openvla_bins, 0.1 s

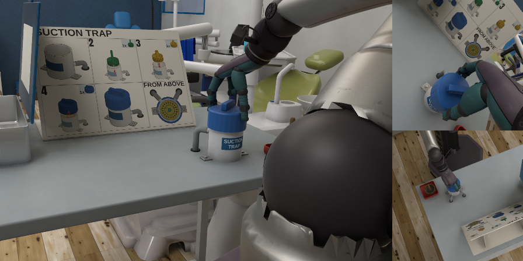R 72 -46 856, -5 96 29, -68 -25 69, 81, tips 15 -2 126, 24 94 126, 6 94 125, -10 41 57, -22 41 52. Camera 312, 5 -96 -29

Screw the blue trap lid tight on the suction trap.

127 129 128 127 150 136 176 128 128 128 128 128 128 128 128 128 128 128 128 128 129 127
